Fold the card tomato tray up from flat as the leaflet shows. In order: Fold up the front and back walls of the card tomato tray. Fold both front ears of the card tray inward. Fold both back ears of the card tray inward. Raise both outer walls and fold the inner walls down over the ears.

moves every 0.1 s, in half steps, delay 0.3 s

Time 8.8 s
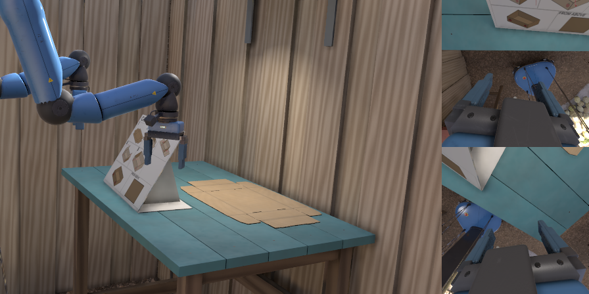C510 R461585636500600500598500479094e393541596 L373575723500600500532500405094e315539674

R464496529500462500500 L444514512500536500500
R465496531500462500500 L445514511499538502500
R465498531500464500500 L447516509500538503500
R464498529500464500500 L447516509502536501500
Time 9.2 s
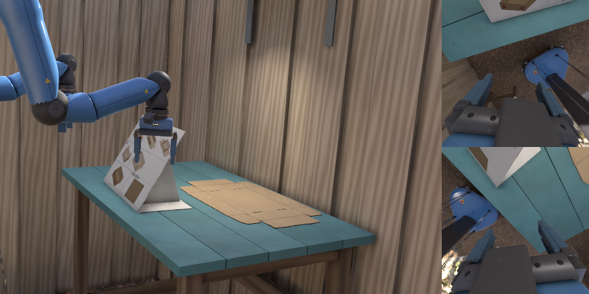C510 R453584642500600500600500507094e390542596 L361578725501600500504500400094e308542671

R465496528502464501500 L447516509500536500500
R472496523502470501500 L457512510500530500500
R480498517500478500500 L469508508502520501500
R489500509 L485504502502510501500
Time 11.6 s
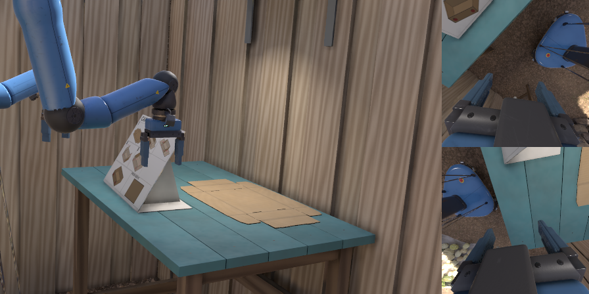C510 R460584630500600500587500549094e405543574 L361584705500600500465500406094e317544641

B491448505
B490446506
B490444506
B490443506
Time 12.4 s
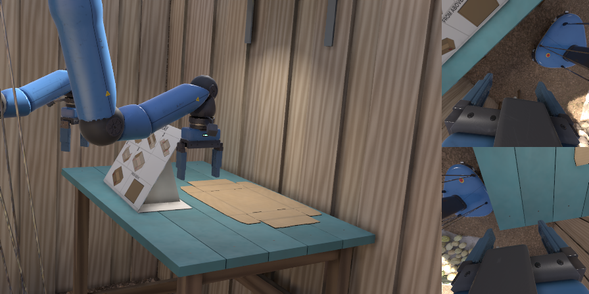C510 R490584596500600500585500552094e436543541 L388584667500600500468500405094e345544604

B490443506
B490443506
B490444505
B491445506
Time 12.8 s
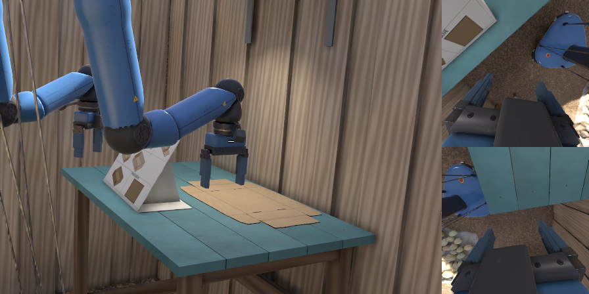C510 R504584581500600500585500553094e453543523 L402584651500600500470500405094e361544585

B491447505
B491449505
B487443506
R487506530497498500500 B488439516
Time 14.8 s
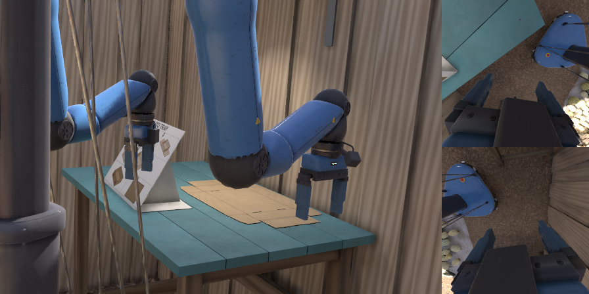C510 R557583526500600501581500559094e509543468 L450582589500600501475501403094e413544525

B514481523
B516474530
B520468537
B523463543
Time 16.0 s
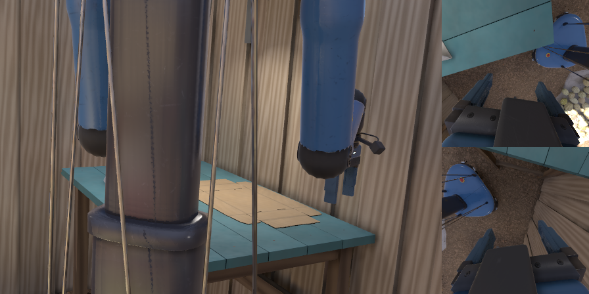C510 R577584571500600500557500582094e550543495 L455584595500600500509500400094e441544519

B541441572
B541442571
B541443571
B540444569
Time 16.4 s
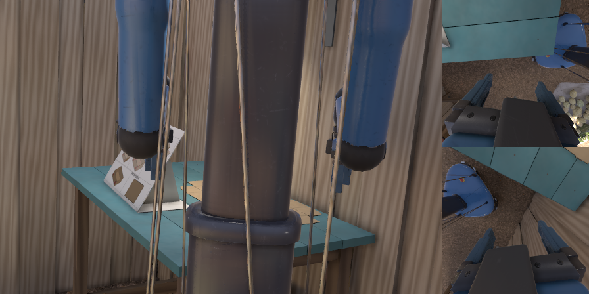C510 R583583599500600500538500593094e572543519 L458583596500600500530500405094e461544519

B537446566
B535449563
B533451560
B531454555
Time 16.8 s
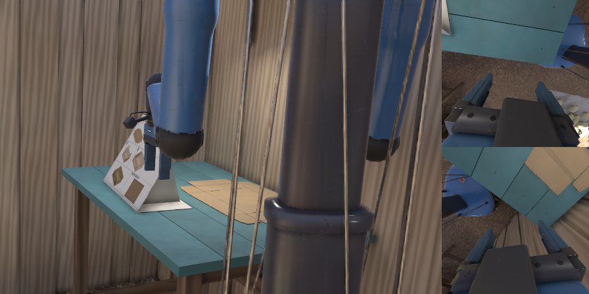C510 R581584628500600500517500599094e588543548 L460583599500600500550500413094e479544524

L498500500 B528459550
B525463545
B521468539
B518473533
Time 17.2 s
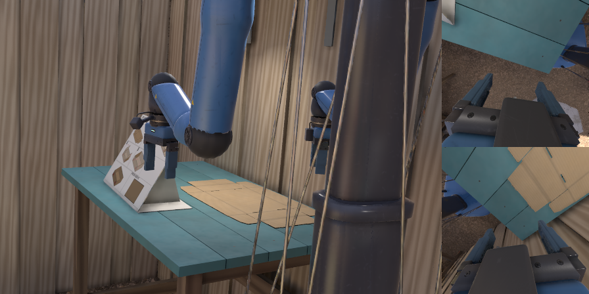C510 R575584652500600500500500600094e597543574 L462584602500600500564500423094e494544531

B514478526
B510483519
B506490512
B503496506
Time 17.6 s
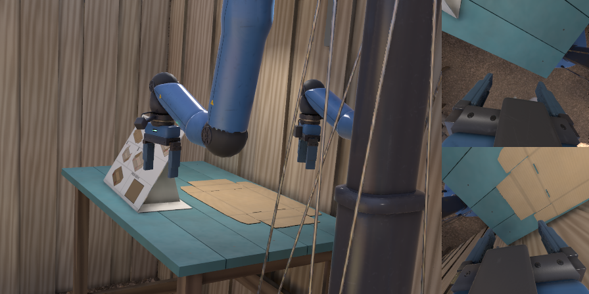C510 R570584665500600499489501599094e599543593 L462584604500600500572500431094e503544537

hold
hold
hold
hold
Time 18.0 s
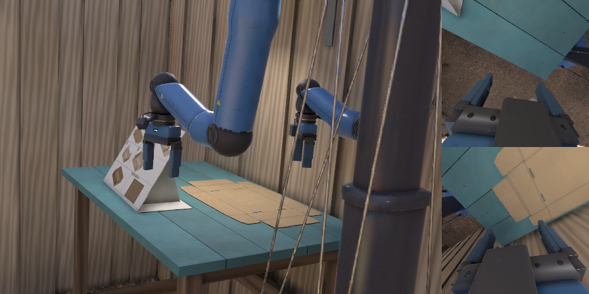C510 R567584670500600499485501599094e600543599 L462584604500600500575500434094e506544540

hold
hold
R500506500e500506500 L500506500e500506500
R499518497e500518500 L499518497e500518500
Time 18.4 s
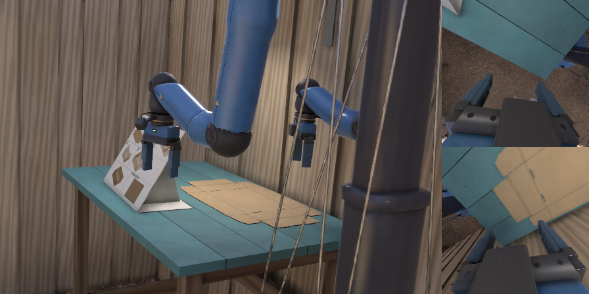C510 R567583669500600500485500599094e600543599 L462584604500600500575500434094e506544540

R499532497e500532500 L499532497e500532500
R500542500e500540500 L500544500e500540500
R500552500e501542498 L501552503e501542498
R502548501e501540498 L501548503e501540498
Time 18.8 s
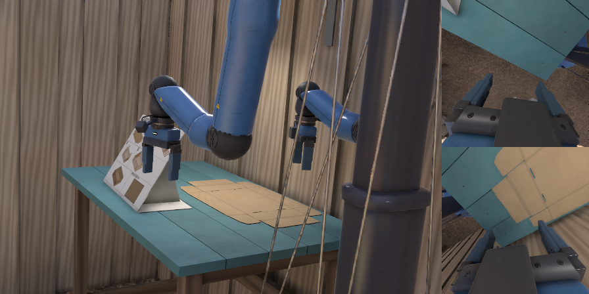C510 R567587669500600500485500599094e600545599 L462586604500600500575500434094e506546540

R502542501e500540500 L500540500e501540498
R500538500e500540500 L501536498e500540500
R498538499e500540500 L501538498e500540500
R498536499e500540500 L500538500e500540500
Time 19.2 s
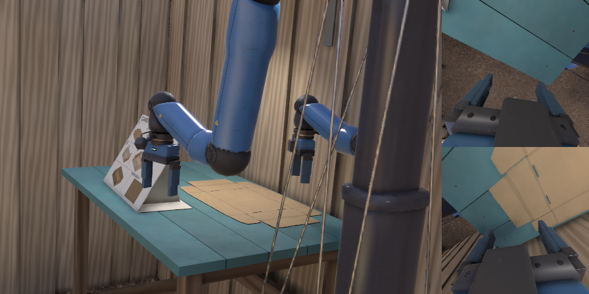C510 R567597669500600500485500599094e600553598 L462597604500600500575500434094e506555539

R500538500e500540500 L500540500e500540500
R502538501e500540500 L500538500e500540500
R502538501e500540500 L500536500e500540500
R500536500e500540500 L500536500e499540502
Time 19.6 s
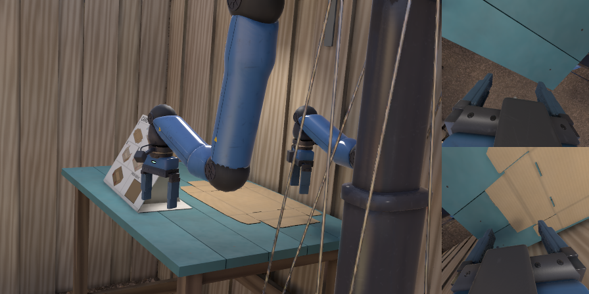C510 R567606669500600500485500599094e600562598 L462606604500600500575500434094e506564539

R500530500e499540502 L500530500e499540502
R500518500e499530502 L500518500e499530504
hold
hold
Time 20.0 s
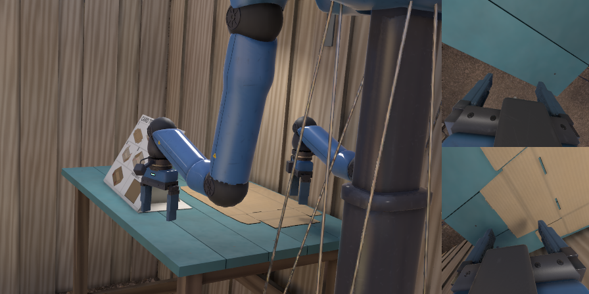C510 R567614669500600500485500599094e600571599 L462614604500600500575500434094e506572539

hold
hold
hold
R481508521500484500500
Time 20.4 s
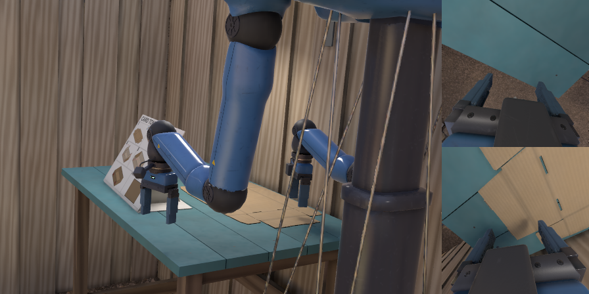C510 R567615670500600500485500599094e600575599 L462615604500600500575500434094e506576540

R466516543500470500500
R460520553500464500500
R460520553500464500500
R459518551500464500500
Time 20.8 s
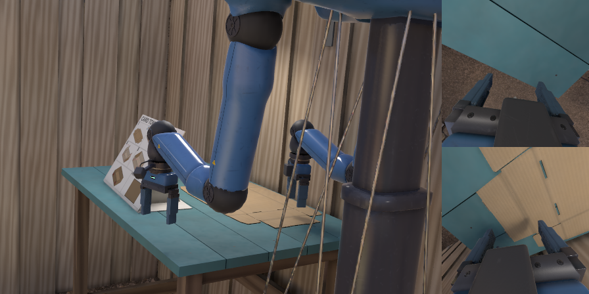C510 R565617673500600500477500597094e599574601 L462615604500600500575500434094e506576540

R459518551502464501500
R461518551502464501500
R461516551502464501500
R461516551502464501500
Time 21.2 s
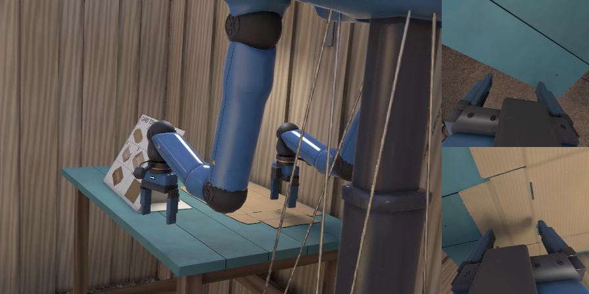C510 R556621684500600499451501587094e592570612 L462616604500600500575500434094e506576540

R461518551502464501500
R461518551502464501500
R462518549502466501500
R476520529500480500500
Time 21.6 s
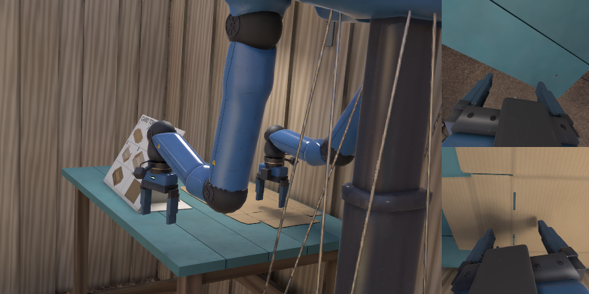C510 R547625695501600500429501571094e585562624 L462616604500600500575500434094e506576540

R493518508
R500516500501500503500
R502510501
R503510499
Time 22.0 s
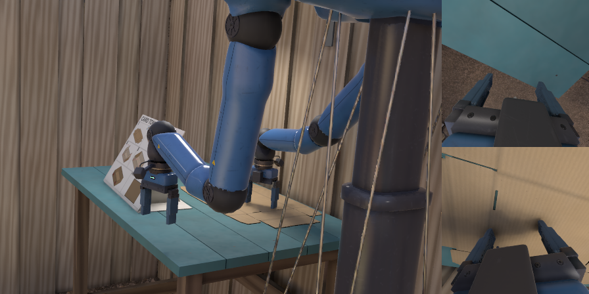C510 R540629703501600499417501556094e577550636 L462616604500600500575500434094e506576540

hold
hold
L499500502
R504510495
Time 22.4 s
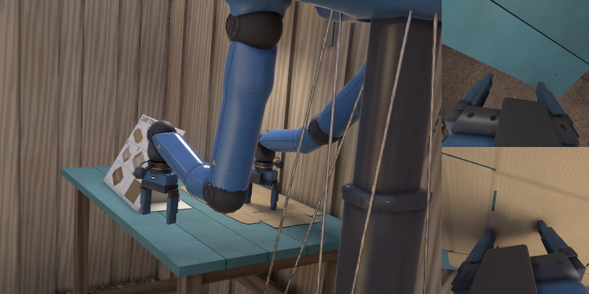C510 R540631704500600500417500555093e577549637 L462615603500600500575500434094e506576540

R510510485
R517510468
R525510441
R530510422
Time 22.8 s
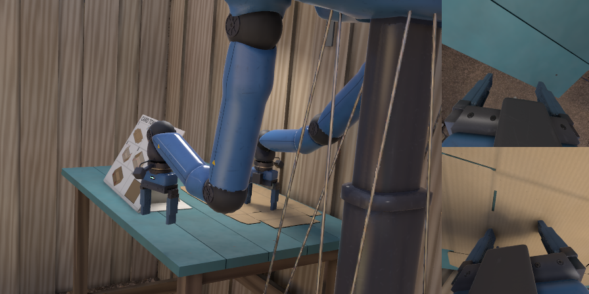C510 R540631704500600500417500555093e577550636 L462616604500600500575500434094e506576540

R532510412500502500500
R528510410500504500500
R520510411499508502500
R511510410497512501500
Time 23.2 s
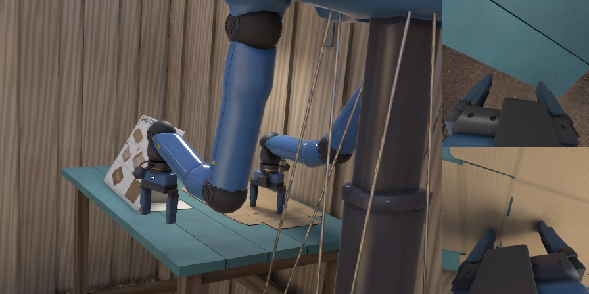C510 R545631691500600500417500556093e583561624 L462615604500600500575500434094e506576540

R501510408498518499500
R492510411499522502500
R481510411497526501500
R472510412498530499500
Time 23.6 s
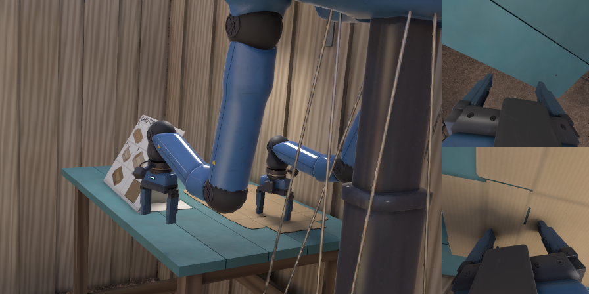C510 R549631675501600500420500560094e591571607 L462615604500600500575500434094e506576540

R463510417498534499500
R459510422497538501500
R458510430497538501500
R497500501500502500500
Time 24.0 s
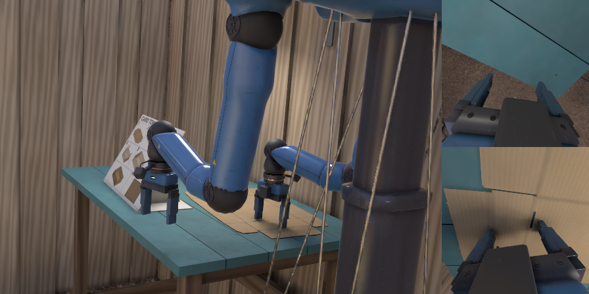C510 R544631655501600501434500575094e595575595 L462615604500600500575500434094e506576540

hold
hold
hold
hold
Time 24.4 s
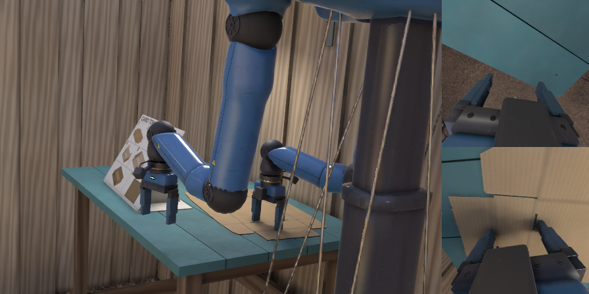C510 R542631652501600500439500579094e596575593 L462615604500600500575500434094e506576540

R510480519500486500500 L521504530500486500500
R517462539501474503500 L541508561501470498500
R521468551501470503500 L549508573499466497500
R524486554500470500500 L549508573499466497500
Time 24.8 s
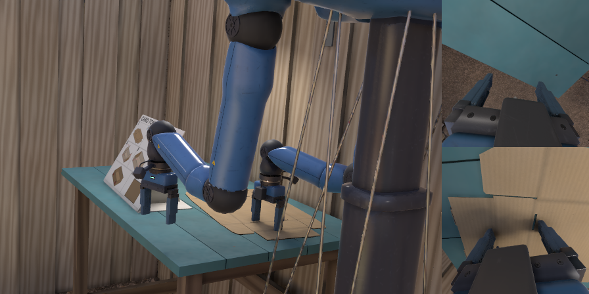C510 R542630652501600500438500578094e596575593 L462616604500600500576500435094e506576540

R525494557500468500500 L550508571501464498500
R527494558501468503500 L548508570501464498500
R527494558501470503500 L548508570501466498500
R526496560502470501500 L548506570501466498500
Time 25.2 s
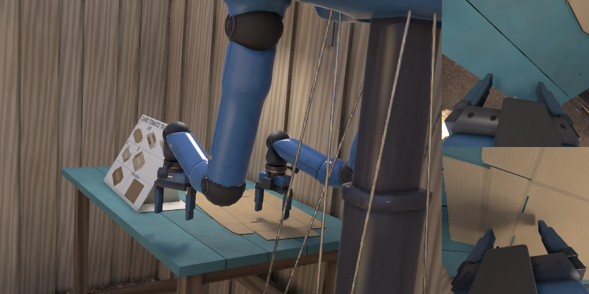C510 R547625664499600501422499562094e594574598 L473618620501600499590498456094e504575548

R526498560502470501500 L548506570501466498500
R526498560502470501500 L548508570501466498500
R526498560502470501500 L550508571501466498500
R526498560501470503500 L550508571501464498500
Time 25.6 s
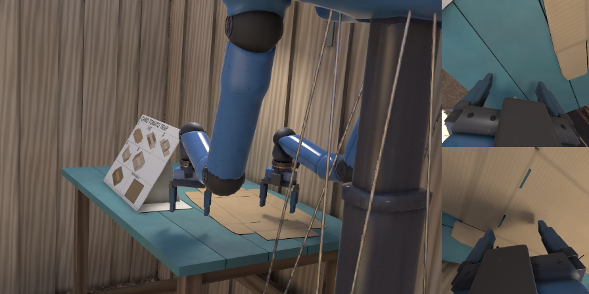C510 R552624677497600501409497542094e593572606 L483619636502600500598498482094e504572558

R524498559501470503500 L548506570501464498500
R524498559502468501500 L548506570501466498500
R526498560502468501500 L548508570501466498500
R527498558502470501500 L547508567501466498500
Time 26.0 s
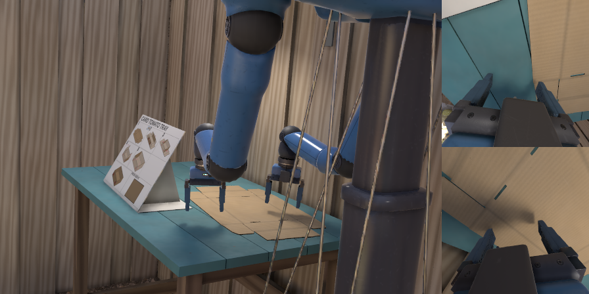C510 R557624688496600500403496522094e592568615 L493621649503600500600497505094e506566571

R521498547502476501500 L538504556503474499500
R516498532500484500500 L528502539503482499500
R509498516500492500500 L514500518501490498500
hold
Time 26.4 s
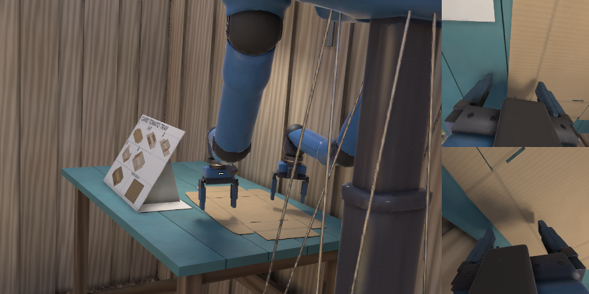C510 R563624701495600500400495499094e592563626 L503623665504600501595496531094e508557585

L498500499
hold
hold
R497522497 L500520500502500501500
